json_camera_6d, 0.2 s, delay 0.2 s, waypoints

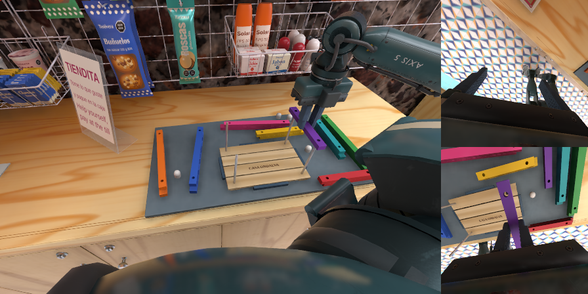R 225 -62 498, 0 70 72, 99 -12 12, 19. L -566 87 106, 0 70 71, 83 -40 39, 110. Base. Head -34 46. Camera 473, 0 -70 -71
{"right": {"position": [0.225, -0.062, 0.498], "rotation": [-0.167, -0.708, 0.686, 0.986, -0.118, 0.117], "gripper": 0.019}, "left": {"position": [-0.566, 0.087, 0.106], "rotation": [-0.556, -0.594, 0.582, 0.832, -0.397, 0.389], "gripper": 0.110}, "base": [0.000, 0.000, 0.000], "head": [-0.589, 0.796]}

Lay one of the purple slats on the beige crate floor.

{"right": {"position": [0.225, -0.039, 0.523], "rotation": [-0.169, -0.710, 0.684, 0.986, -0.118, 0.121], "gripper": 0.000}, "left": {"position": [-0.565, 0.087, 0.106], "rotation": [-0.556, -0.594, 0.581, 0.831, -0.397, 0.389], "gripper": 0.110}, "base": [0.000, 0.000, 0.000], "head": [-0.589, 0.796]}
